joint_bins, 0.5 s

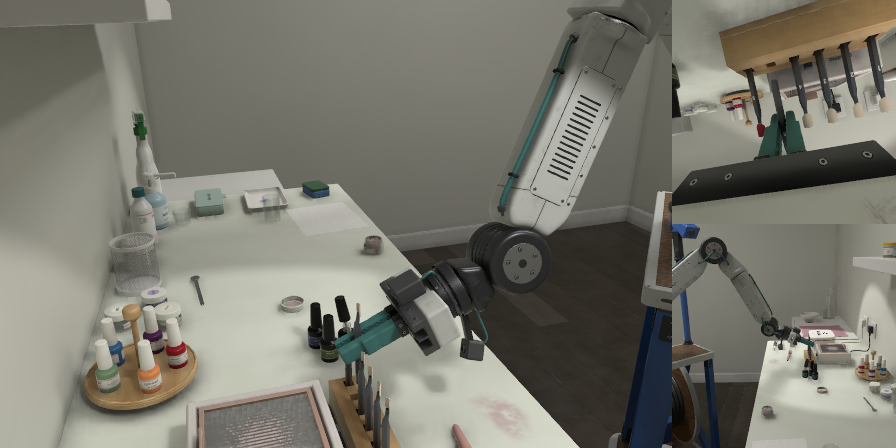R joints -63 45 107 26 -39 -13, 640 626 848, 64 65 -41, -71 71 1, 8. Camera 358 1107 1222, 49 -80 -36, -86 -51 -3

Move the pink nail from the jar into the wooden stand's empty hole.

129 135 123 126 126 130 0
